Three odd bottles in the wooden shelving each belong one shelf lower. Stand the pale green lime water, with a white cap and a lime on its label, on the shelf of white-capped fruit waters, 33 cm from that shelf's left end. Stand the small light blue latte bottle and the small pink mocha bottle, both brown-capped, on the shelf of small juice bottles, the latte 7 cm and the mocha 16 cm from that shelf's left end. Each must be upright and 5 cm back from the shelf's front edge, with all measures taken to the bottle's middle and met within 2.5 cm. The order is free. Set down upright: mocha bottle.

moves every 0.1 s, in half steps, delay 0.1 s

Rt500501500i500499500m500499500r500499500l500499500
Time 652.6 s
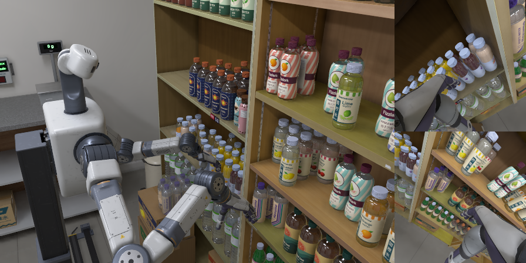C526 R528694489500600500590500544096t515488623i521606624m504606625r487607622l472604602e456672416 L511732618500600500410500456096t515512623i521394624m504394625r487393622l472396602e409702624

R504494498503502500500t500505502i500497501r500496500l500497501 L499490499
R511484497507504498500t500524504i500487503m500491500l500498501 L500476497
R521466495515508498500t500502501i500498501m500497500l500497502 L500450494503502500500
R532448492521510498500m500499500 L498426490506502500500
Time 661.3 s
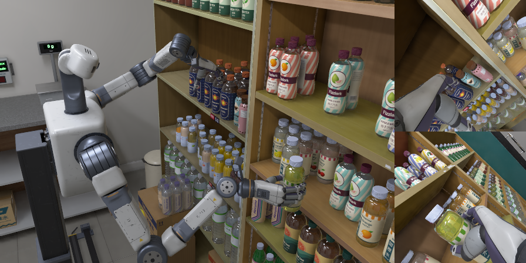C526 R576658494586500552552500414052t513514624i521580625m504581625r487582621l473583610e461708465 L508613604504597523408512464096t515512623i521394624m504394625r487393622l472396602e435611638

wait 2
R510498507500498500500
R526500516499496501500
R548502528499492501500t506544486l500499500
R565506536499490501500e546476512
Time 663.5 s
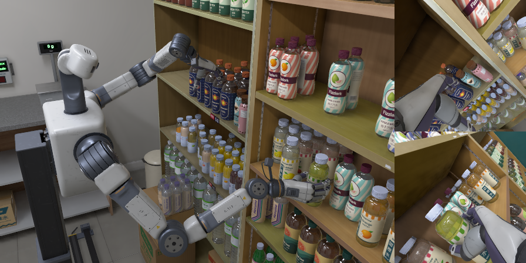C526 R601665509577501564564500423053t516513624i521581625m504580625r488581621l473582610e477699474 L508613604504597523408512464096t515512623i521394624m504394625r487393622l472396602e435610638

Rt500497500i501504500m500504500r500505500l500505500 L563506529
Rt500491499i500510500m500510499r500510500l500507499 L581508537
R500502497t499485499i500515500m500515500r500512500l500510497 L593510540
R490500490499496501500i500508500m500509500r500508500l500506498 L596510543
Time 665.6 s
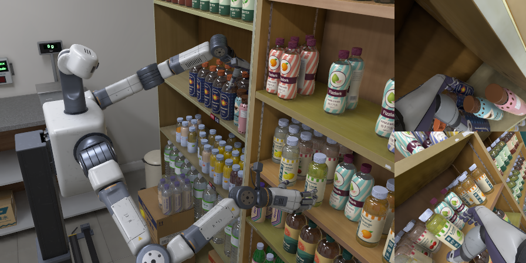C526 R582665495560521577579500439081t515499625i521594625m504595625r488595622l473593607e467685433 L545617622504597524407513464096t515512623i521394624m504394625r487393622l472396602e447608617

hold
R497496503494498500500t500494500i500507500m500507500r500507500l500506498 L500512500t500495501i500505501m500506500r500506500l500504502
R495490506489496500500t500489499i500509500m500512500r500511500l500509496 L501524501t500489501i500512501m500512500r500512500l500509505
R489480512482490499500i500507499r500510500l499509496 L501542501t500488501i500514501m500512500r500512500
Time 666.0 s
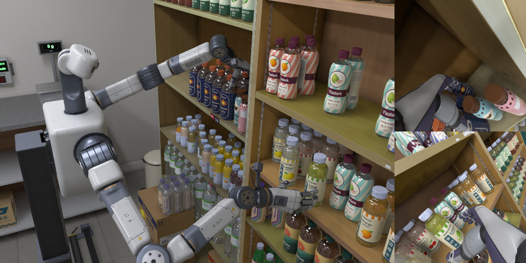C526 R581665495559522577579499439089t515495625i521599626m504599625r488599622l473597606e467684432 L545618622504597524407513464096t515509624i521398625m504397625r488397622l472398604e447608617

R486472515474486498500i500505499l499506497 L504548501t500487500i500511500m500512500r500512500l501506503e499522521
R482466519469484498500 L503544500499500501500t500488500i500511500m500512500r500512500l501509503
R479462519466482498500 L503532500t500488500i500511500m500512500r500512500l501510502
R478462521465482497500 L500518497t500488500i500511500m500512500r500512500l500512501
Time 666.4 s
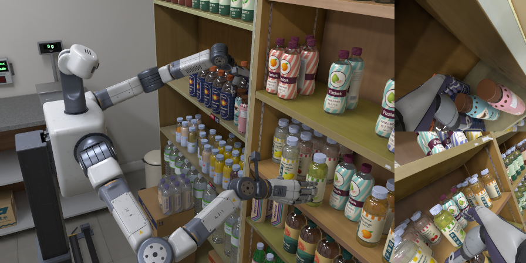C526 R578660498553535577584488448096t515488623i522606624m504606625r488607622l472604602e469675426 L546627622503597524407512464063t515493624i521415626m504414625r488414622l473410609e446612621

R478462521463482499500 Lt500489500i500512500m500512500r500512500l500512500
R477462522463482499500 L499500501t500490500i500512500m500512500r500512500l500512500
R478462521465480500500 Lt500491500i500508500m500511500r500511500l500512500
R480464522465480500500 Lt500498500i500506500m500501500r500505500l500505500
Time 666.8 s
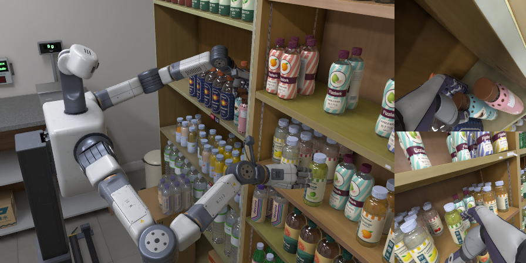C526 R573653502544553572590475463096t515488623i522606624m504606625r488607622l472604602e473661422 L546628622503597524407512464037t515480625i521429626m504428626r488429622l473426609e447614622

R478462523463482499500 Lt500491498i500505499m500502499r500504500l500505500
R478462523465482497500 Lt502474492i499513496m500506497
R478462523466482498500 L500500500t504462486i499520493m500511496
R478462523466480498500 L500488500t503471491i499516495m500510497
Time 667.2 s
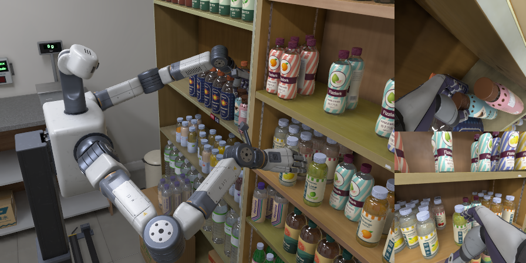C526 R569646506537569562593467482096t515488623i522606624m504606625r488607622l472604602e477654422 L546628622503597524407512464033t515477624i521431626m504428625r488434622l473432609e447614622

R477464525463480499500 L496474499t503470490i499520494m501513496r500503500l500503500
R478464523463482499500 L480466492t502468489i499521494m501514496
R477462525465482497500 L458468483t502464486i500523493m501514496
R475462524465482497500 L431476474t503460483i500525491m501515495
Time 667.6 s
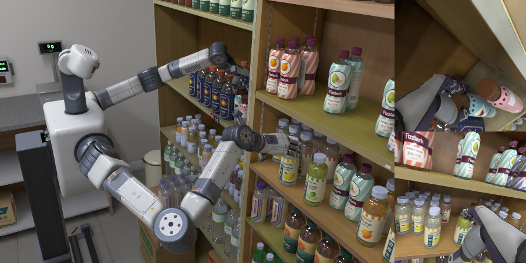C526 R564640510530583547593464503096t515488623i522606624m504606625r488607622l472604602e483652428 L544624621503597524407512464032t516477624i520431626m504429625r488437622l472435609e446612622

R474462525463482499500 L410488468
R475464526465480500500 L397496464t503462485i498523492m501514495e459506568
R475464526465480500500 L395498463t502464486i498522492e463506558
R477466525465482497500 L407496465t501468489i499520494m501513496e468500544
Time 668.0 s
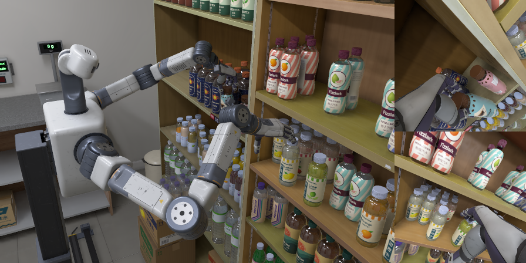C526 R559633515526592529591466524096t515488623i521606624m504606625r488607622l472604602e490648436 L526622615504597524407513464032t516477624i521431626m504429626r488437622l472435609e439613634

R475464524465482497500 L418498468t501472491i500517495m500511496
R477464522465482497500 L440498477t500475493i499516496m500510497
R477464525465482500500 L460498484t500478494i499514496
R477466528465482500500 L481498491t500479494i499513496m501509497
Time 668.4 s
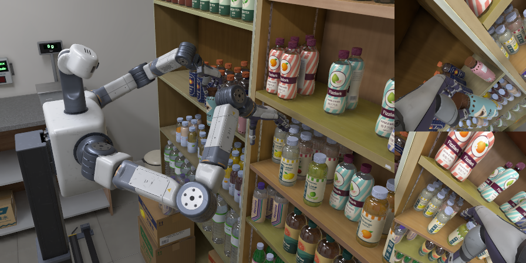C526 R554625519526596507585474545096t515488623i521606624m504606625r488607622l472604602e498640447 L511622609504597524407512464033t515478624i521432626m503429626r488437622l472435609e433614642

R477468525463482499500 L494498497t501478494
R480470522467482497500 Lt502472491i499516495m501511496
R481474518472486498500 Lt503466488i499519494m501513496
R485480513480490498500 Lt503463485i499521493m500513495
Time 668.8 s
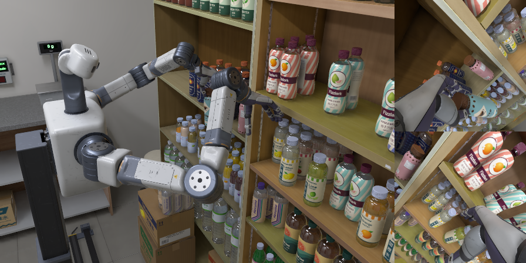C526 R550619523528595488579484559096t515488623i522606624m504606625r488607622l472604602e502633456 L511622609503597523407512464032t515478624i522432625m504429626r488437622l472435609e433614642

R489486509487492499500 Lt503460484i498523492m500516495r500502500l500502500
R494494503494496500500 Lt503461485
R499498501 Lt503462486
Lt503465487i500522493m502515495
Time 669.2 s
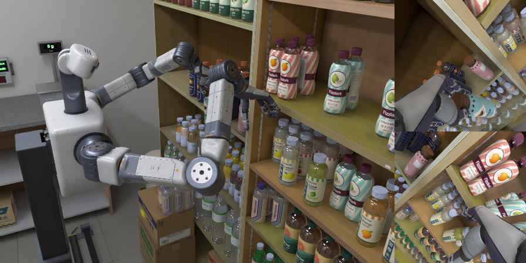C526 R548617524529594483577488563096t515488623i522606624m504606625r488607622l472604602e503630458 L510622609503597523407512464032t515477624i520432625m503430626r488439622l472437609e433614642

Lt502469490i501519495m502513496
Lt501473492i500517496m501512496
Lt501476493i499515496m500511496
Lt501481495i499512497m500509497
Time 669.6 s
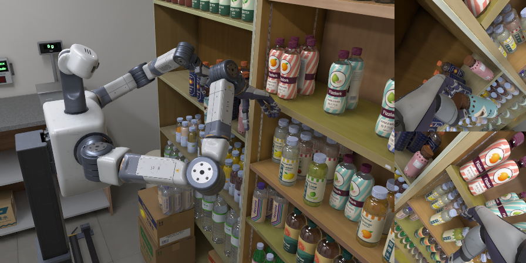C526 R549617524528594483577488563096t515488623i522606624m504606625r488607622l472604602e503630458 L511622608503597523407512464032t515478624i521432626m504429626r488439622l472437609e433614642

R499500499 Lt500484496i499510497 B500506500
Lt501481496i499512497m501509497 B500517500
Lt501475493i499514496m501511496 B500529500
Lt502468490i499517495m501512496 B500539500
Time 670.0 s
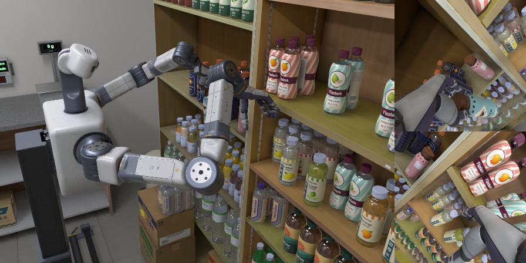C526 R547618526528595484577488563096t515488623i521606624m504606625r488607622l472604602e501631461 L509622611503597524407512464033t515479625i521433626m504430626r488439622l472437609e432614645

Lt503467489 B500549501
Lt503466489i499518495m501513496 B500556501
Li499518494 B500561500
Lt502468489 B500564500
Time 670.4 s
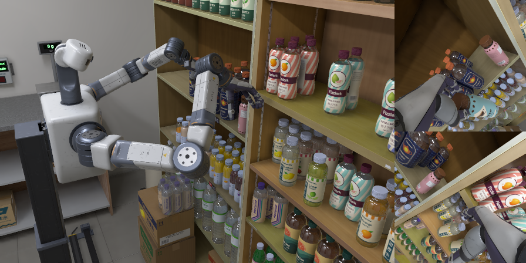C526 R536617549529594483577488563096t515488623i522606624m504606625r488607622l472604602e493631479 L498622633503597523408512464032t515478624i521432626m504430626r488439622l472437609e423614663

Lt502471491i499517495m500512496 B501565500
Lt502473492i499515496 B501563501
Lt502475493i500514496m500511496 B500559501
Lt501476493 B500553500
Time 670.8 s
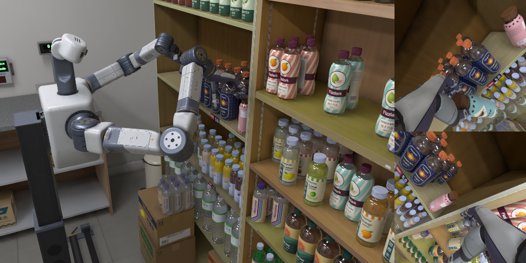C526 R523617577529594483577488563096t515488623i522606624m504606625r488607622l472604602e478631511 L485622662503597523408512464032t515478624i521432626m504430626r488439622l472437609e407614694

Lt501478494i500513496m501510496 B500544500
R503500491500500500500 Lm501510497 B500533500
Lt501477494 B500523500
R505504488 Lt502472492i498515496m500511496 B500511500
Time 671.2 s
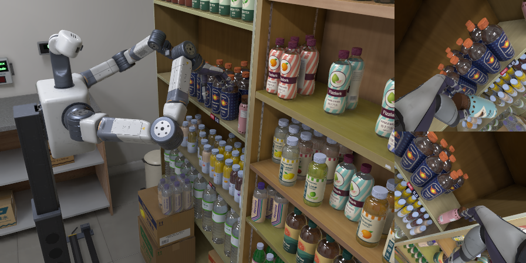C526 R516617591529594483577488563096t515488623i522606624m504606625r488607622l472604602e471630523 L477622676503597523408512464032t515479624i522433626m504430626r488439622l472437609e401614706

Lt502471491
Lt502470491i499516495
Lm501512496
hold
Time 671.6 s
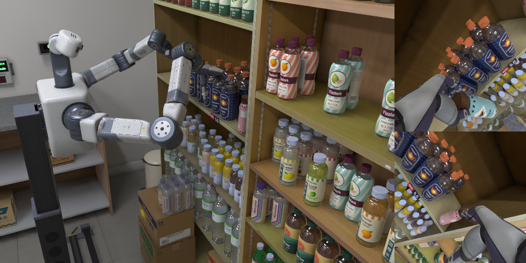C526 R516618591529594483577488563096t515488623i522606624m504606625r488607622l472604602e470630526 L478622675503597524407512464032t515479624i521433626m503430626r488439622l472437609e400614709

Lt502472491
hold
hold
hold
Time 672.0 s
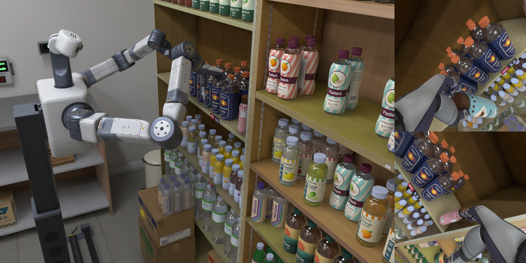C526 R515617592529594483577488563096t515488623i522606624m504606625r488607622l472604602e470630525 L477622676503597523408512464032t515479624i522433626m504430626r488439622l472437609e400614709

hold
hold
hold
hold
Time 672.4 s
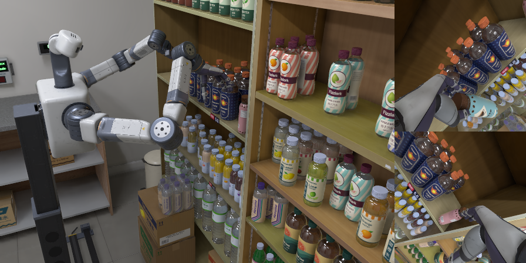C526 R516617591529594483577488563096t515488623i521606624m504606625r488607622l472604602e470630526 L478622675503597524408512464032t515479624i522433626m504430626r488439622l472437609e400614709

hold
hold
R511500502 L499512501
R527500509501500501500 L496528504
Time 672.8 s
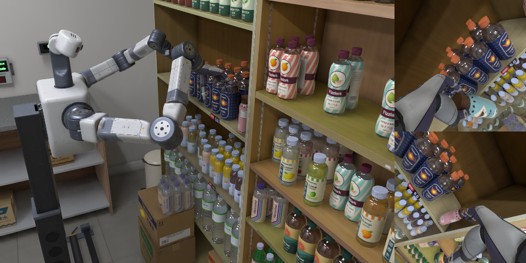C526 R516617592529594483577488563096t515488623i522606624m504606625r488607622l472604602e470630526 L477622676503597523408512464032t515479624i522433626m504430626r488439622l472437609e400614709

R550498519 L493556510
R572498528503500503500 L494578516
R590498535 L492598520
R599498537504500501500 L491606522
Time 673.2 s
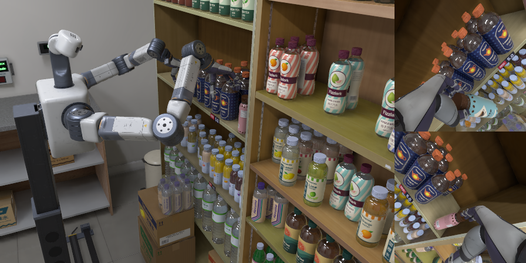C526 R526617596527595484577489563096t515488623i521606624m504606625r488607622l472604602e472629531 L476635678503597524408512464032t515479624i522433626m504430626r488439622l472437609e398620712

R595498533504500501500 L489610520e472558534
R580498528 L489608517
R557498521503500500500 L489598515
R537496513 L491586513
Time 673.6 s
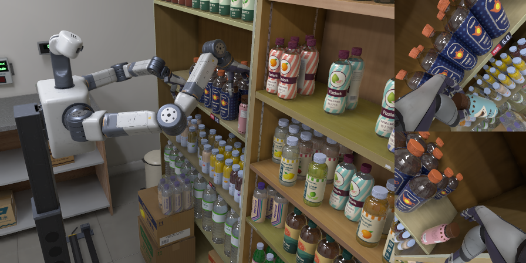C526 R545617603525596487577489563096t515488623i522606624m504606625r488607622l472605602e474625546 L474659682503597523408512464032t515479624i522433626m504430626r488439622l472437609e392635719

R519498504 L492562512
L495538506
L496518502
hold
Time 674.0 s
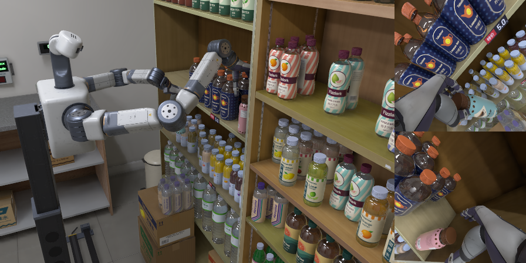C526 R548617604525596487577488563096t515488623i522606624m504606625r488607622l472605602e474624548 L473669684503597523408512464032t515479624i522433626m504430626r488439622l472437609e390640721

hold
hold
hold
hold
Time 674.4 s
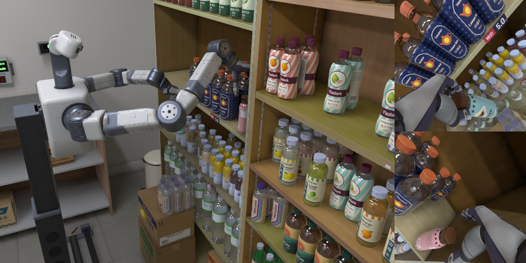C526 R548617604525596487577488563096t515488623i522606624m504606625r488607622l472605602e474624547 L473669684503597523408512464032t515479624i522433626m504430626r488439622l472437609e390641721

hold
R500512500t500514501i499488501m500492500r500492500l500494503 L500502500
R500524500t500517501i499484501m500488500r500488500l501491505 L499508501
R500540500t500515501i500486500m500488500r500489500e501524479 L497516503
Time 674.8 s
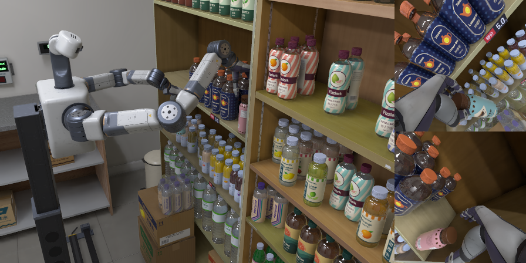C526 R548618604525596487577488563089t515496624i521598625m504602625r488602622l472601604e474624547 L473669684503597523408512464032t515479624i522433626m504430626r488439622l472437609e390641721

R501548501500498500500t500514500i500488500m500488500r500489500l500494503 L497522503
R500546500t500514500i500487500m500488500r500489500l500492503 L497528506
R500534500t500513500i500487500m500488500r500489500l500491502 L497536506
R500518500t500511500i500488500m500488500r500489500l500489501 L496544507
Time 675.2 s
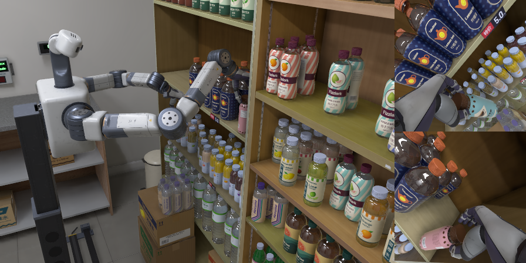C526 R548627604526596487576488563054t515514624i521580625m504586625r488587622l472591609e474629544 L473674685503597524408512464032t515479624i522433626m504430626r488439622l472437609e389643722

Rt500509500i500488500m500488500r500488500l500488500 L495550509
Rt500508500i500495500m500488500r500488500l500488500 L493552510e485522508
Rt501501500i500499500m500500499l500490500 L493554510e486518506
Rt502518495i500491497m500499498 L493556510
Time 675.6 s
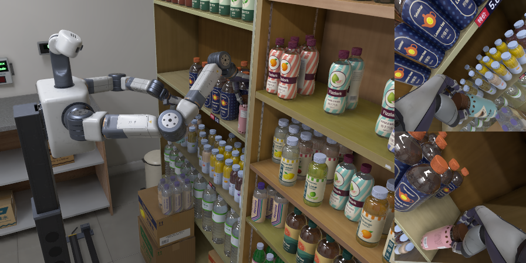C526 R548628604526596487577488563036t514521625i521571626m504572626r488572622l473575609e474631543 L472685687503597524408512464032t515479624i522433626m504430626r488439622l472437609e386648723

Rt504534487i499481494m500494497 L496556510
Rt505541482i499476492m500490497 L495554512
R497496500t505538484 L493554510
R497482500501500499500t505539483i499471491m501486497r500496500l500497500 L493556510
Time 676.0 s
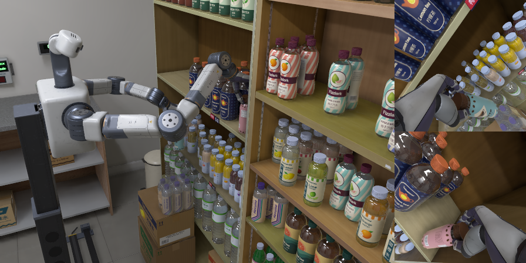C526 R548628604525596487577488563032t515526623i521572625m504574624r488570622l473571609e474631543 L471696689503597523408512464032t515479624i522433626m504430626r488439622l472437609e383653724

R491468497 L493556510
R473464488m501486496l500497500 L493554510
R447468478t505540482 L492550509e489518500
R418480465t504539483i500473491 L493542507e492514500
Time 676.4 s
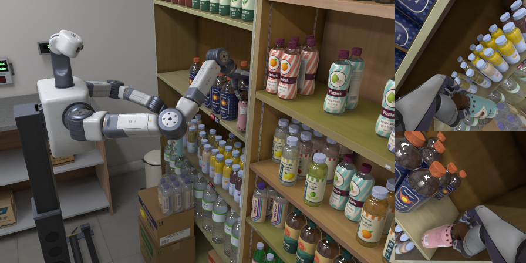C526 R545624603526596488577488563032t515525624i520571626m504573625r488566622l473568609e474629543 L470708691503597523408512464032t515478624i522433626m504430626r488439622l472437609e380658724

R401488457t504538483m500488496 L495538506e492514500
R399496456t504536484i499474491 L496530504e496512499
R408498461t504535486i498475492 L497524503
R431498471t504534486m501489497 L497516503
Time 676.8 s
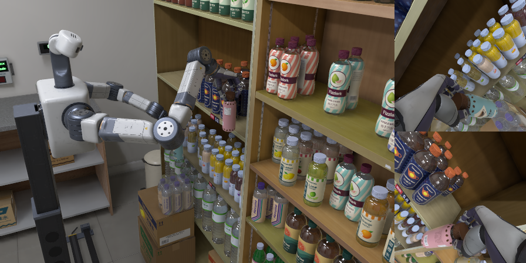C526 R527622595527596488576487563032t515525624i521571626m503573625r488566622l473568609e472633530 L469715692503597523408512464032t515478624i522433626m504430626r488439622l472437609e379661724

R454500482500500503500i500475492 L497510503
R477498492t503533487i500476493
hold
Rt503532488i498477493
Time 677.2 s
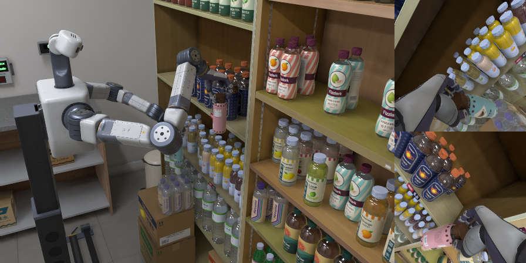C526 R519622591526596488577487563032t515525624i523571626m504573625r488566622l473568609e470634524 L469718693503597523408512464032t515478624i522433626m504430626r488439622l472437609e378662723

Rt503531488
Ri498478493
Rt504530489m500490497
hold
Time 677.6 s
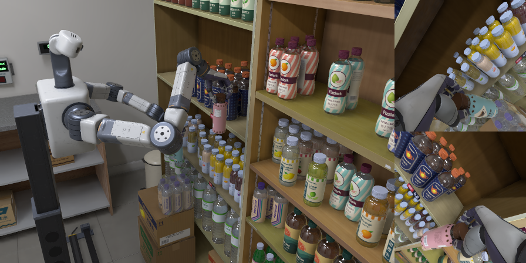C526 R519622591525596488577488563032t515525624i522571626m504573625r488566622l473568609e470634524 L469718693503597523408512464032t515478624i522433626m504430626r488439622l472437609e378662723

R496496499 L499496499
hold
hold
hold
Rt504531488i498477493m501489497 Lt502472492i498516495m501513495 B500502500
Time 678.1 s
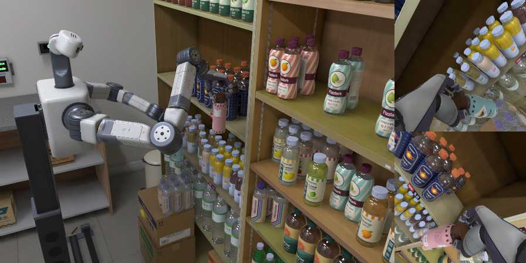C526 R519622591525596488577488563032t515525624i522571626m503573625r488566622l473568609e470634524 L469717693503597523408512464032t515478624i522433626m504430626r488439622l472437609e378662723

B500508500
L497498500 B500517500
B500526500
R492494512 B500534500
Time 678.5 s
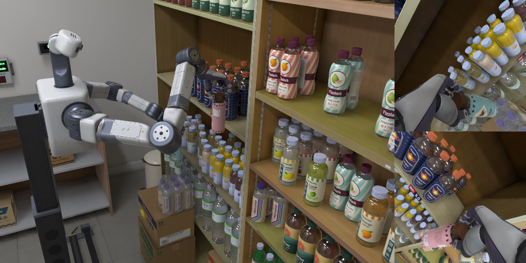C526 R517623596525596488577488563032t515525624i521571626m504573625r488566622l473568609e467634530 L466717698503597524407512464032t516479624i520433626m504430626r488439622l472437609e375662729

B500543500
B501550499
B501555499
Rt502532488 B500559500
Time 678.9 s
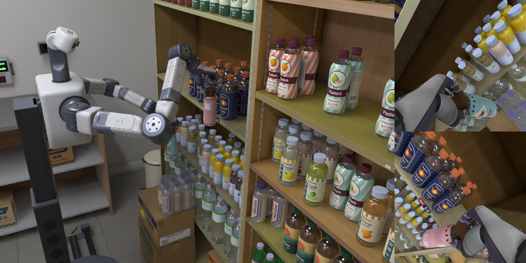C526 R508622613525596488577488563032t516525624i521571626m504573625r488566622l473568609e461634544 L458717714503597524407512464032t516479624i520433626m504430626r488439622l472437609e369662743

B500563500
B500566499
B500569499
B500570500
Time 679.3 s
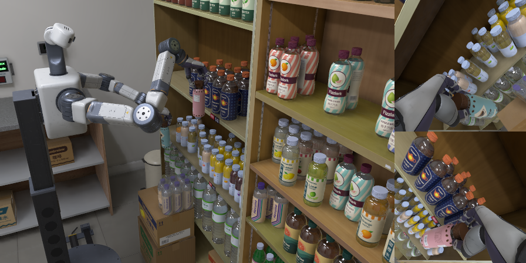C526 R496622638525596488577488563032t515525624i521571626m504573625r488566622l473568609e448634568 L446717739503597524407512464032t516479624i520433626m504430626r488439622l472437609e357662767

B500568500
B500566500
B500565499
B500559499
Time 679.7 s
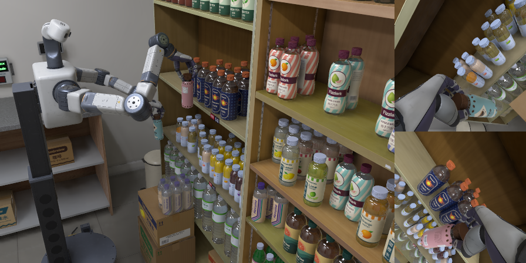C526 R482622666525596487577488563032t515525624i521571626m504573625r488566622l473568609e435634595 L432718767503597523407512464032t516479624i520433626m504430626r488439622l472437609e344662795

B500555500
B500548500
B500542500
B500535500
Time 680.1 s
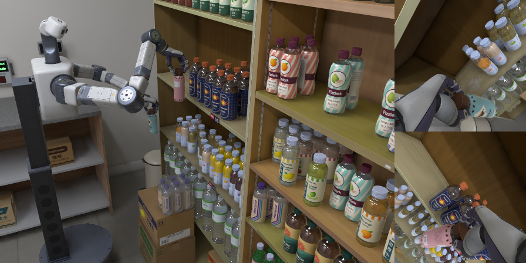C526 R472622686526596487577488563032t515525624i521571626m504573625r488566622l473568609e424634617 L422718788503597523407512464032t515479624i520433626m504430626r488439622l472437609e333662816

B500526500
Lt501471491 B500517499
B500509500
hold
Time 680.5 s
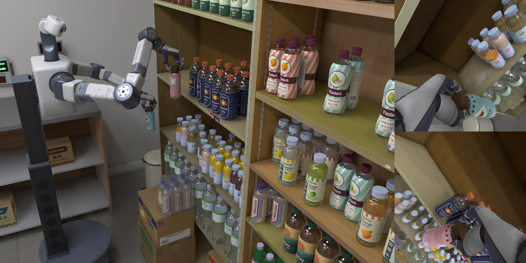C526 R467622696526596487577488563032t515525624i521571626m504573625r488566622l473568609e418634628 L418718797503597523407512464032t515479624i520433626m504430626r488439622l472437609e328662827

hold
hold
Rt503531489m501489496
hold
